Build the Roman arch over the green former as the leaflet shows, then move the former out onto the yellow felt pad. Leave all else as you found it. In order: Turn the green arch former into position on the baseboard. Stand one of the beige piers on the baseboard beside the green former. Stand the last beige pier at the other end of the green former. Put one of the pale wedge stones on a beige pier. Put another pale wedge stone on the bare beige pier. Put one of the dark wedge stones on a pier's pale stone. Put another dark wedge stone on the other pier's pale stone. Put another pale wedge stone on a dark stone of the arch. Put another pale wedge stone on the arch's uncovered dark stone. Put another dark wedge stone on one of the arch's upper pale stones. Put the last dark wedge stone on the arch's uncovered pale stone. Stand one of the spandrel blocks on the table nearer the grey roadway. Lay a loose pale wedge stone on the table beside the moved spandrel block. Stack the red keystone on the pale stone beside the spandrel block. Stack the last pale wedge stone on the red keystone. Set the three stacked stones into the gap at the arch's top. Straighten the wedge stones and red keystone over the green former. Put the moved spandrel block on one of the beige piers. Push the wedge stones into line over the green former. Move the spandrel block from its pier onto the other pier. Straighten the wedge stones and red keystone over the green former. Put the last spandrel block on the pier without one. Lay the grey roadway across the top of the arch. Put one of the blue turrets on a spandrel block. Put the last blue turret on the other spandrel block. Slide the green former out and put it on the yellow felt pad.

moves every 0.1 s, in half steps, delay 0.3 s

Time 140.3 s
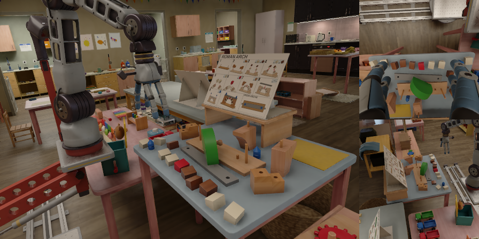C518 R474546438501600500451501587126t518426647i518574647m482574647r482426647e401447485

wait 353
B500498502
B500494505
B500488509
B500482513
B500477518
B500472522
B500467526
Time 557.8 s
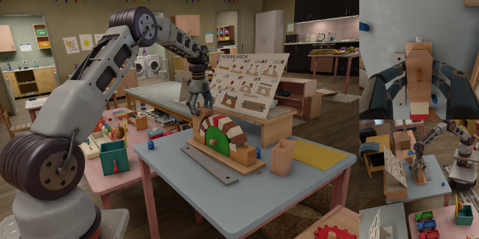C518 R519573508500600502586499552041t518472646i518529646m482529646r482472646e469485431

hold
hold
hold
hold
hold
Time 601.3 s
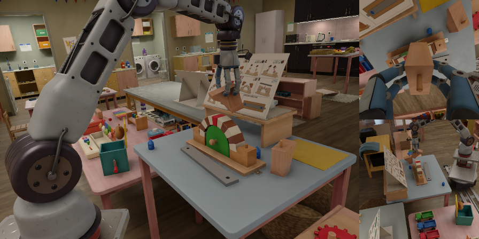C518 R543543467496600508512508401041t519472646i518529646m482529646r482472646e473467403

R521510467504538507500
R518514468503538509500
R516518469503538509500
R515522471503538509500
R514524473503538509500
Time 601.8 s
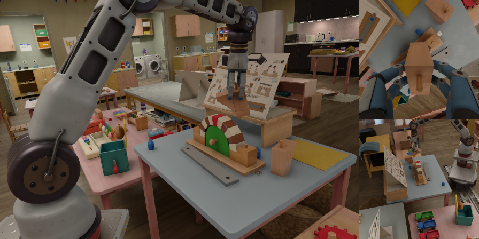C518 R549546458492599514473512404041t519472646i518529646m482529646r482472646e476467398

R515530477503538511500
R512530481503538511500
R510532482503538511500
R507534485503538511500
R507538490502538513500
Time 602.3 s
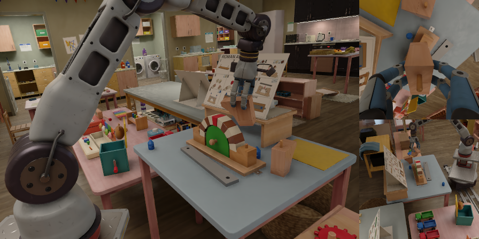C518 R553553452489597520442510419041t519472646i518529646m482529646r482472646e480468394

R505538491500536513500
R504534495501534511500
R501528498502530509500
R501524498500520508500
R501520498501510504500
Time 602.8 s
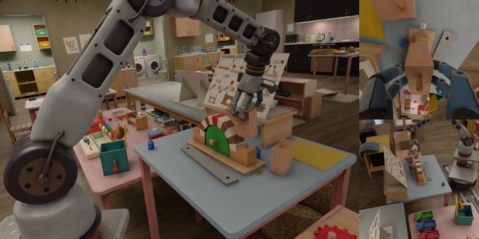C518 R554562450486596525420504440041t519472646i518529646m482529646r482472646e484470393

R500510500501506502500
R500502500
R500500500
hold
hold
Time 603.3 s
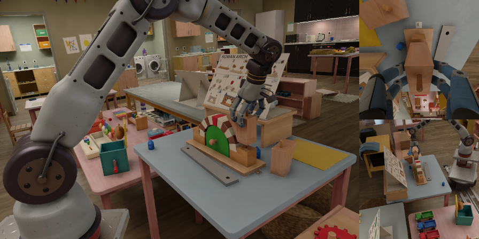C518 R554567450485595528414501449041t519472646i518529646m482529646r482472646e485471393

hold
hold
hold
hold
hold
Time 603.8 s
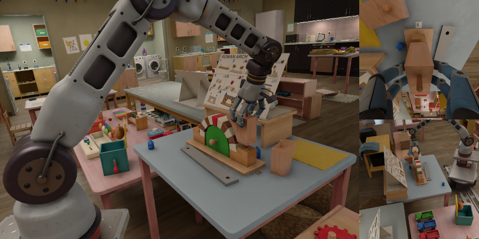C518 R554567450485595527414501449041t519472646i518529646m482529646r482472646e485471393

hold
hold
hold
hold
hold
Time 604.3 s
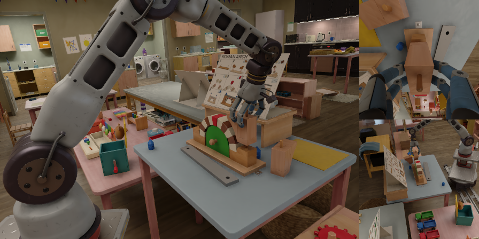C518 R554567450485595527414501449041t519472646i518529646m482529646r482472646e485471393

R500502500
R502508501499498502500
R502512501
R500516500
R500518500
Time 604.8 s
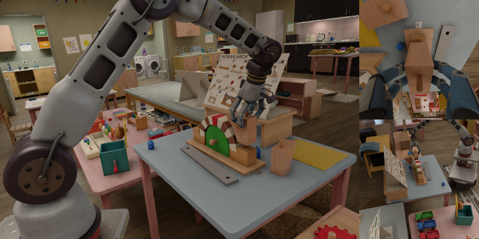C518 R554567450484595527414501449041t519472646i518529646m482529646r482472646e486472393

R500520500
R500516500
R500510500
R500504500
hold
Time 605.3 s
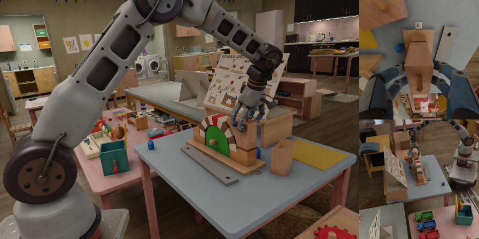C518 R554572450484595527414500449041t519472646i518529646m482529646r482472646e487474394

hold
hold
hold
hold
hold
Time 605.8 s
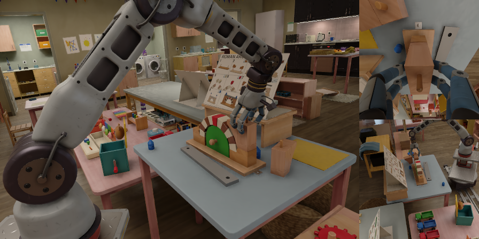C518 R554573450484595527414500449041t519472646i518529646m482529646r482472646e488474394

hold
hold
hold
hold
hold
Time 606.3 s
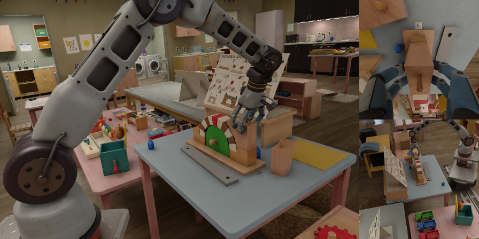C518 R554573450484595527414500449041t519472646i518529646m482529646r482472646e488474394

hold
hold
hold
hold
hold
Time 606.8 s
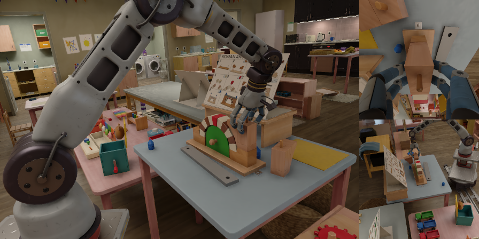C518 R554573450484595527414500449041t519472646i518529646m482529646r482472646e488474394

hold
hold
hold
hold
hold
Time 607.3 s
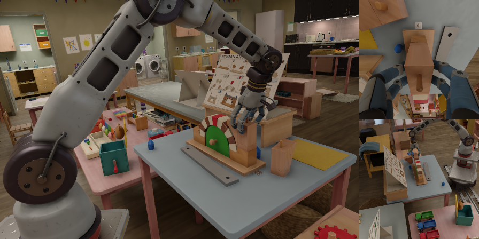C518 R554573450484595527414500449041t519472646i518529646m482529646r482472646e488474394

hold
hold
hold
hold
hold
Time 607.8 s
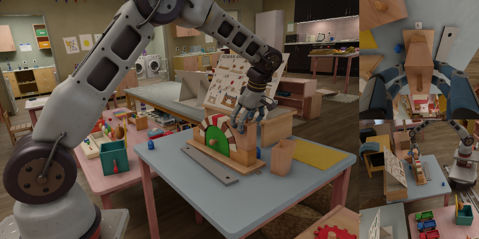C518 R554573450484595527414500449041t519472646i518529646m482529646r482472646e488474394

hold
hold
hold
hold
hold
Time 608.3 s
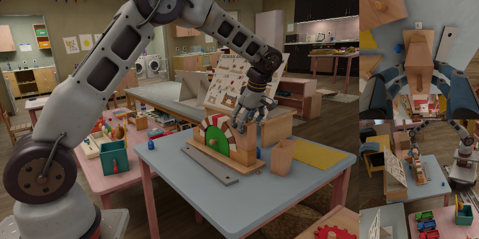C518 R554573450484595527414500449041t519472646i518529646m482529646r482472646e488474394

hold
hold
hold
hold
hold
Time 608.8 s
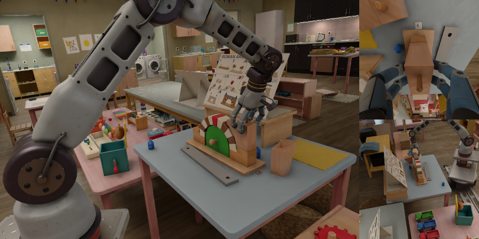C518 R554573450484595527414500449041t519472646i518529646m482529646r482472646e488474394

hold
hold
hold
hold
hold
